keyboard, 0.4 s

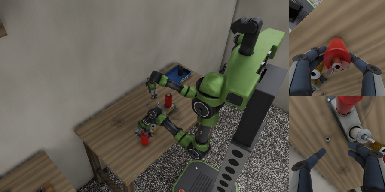R 33 1308 1334, 1 100 0, 34 -1 -94, 56, tips 0 -37 146, 12 36 146, -12 36 147. L -25 1395 1016, 0 100 -1, -100 0 -7, 50, tips 0 34 145, 12 -32 146, -12 -33 146. Base. Camera 2304, -1 70 71, 100 2 0

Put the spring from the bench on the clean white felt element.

R> a16 f79 w26 q1 L> x15
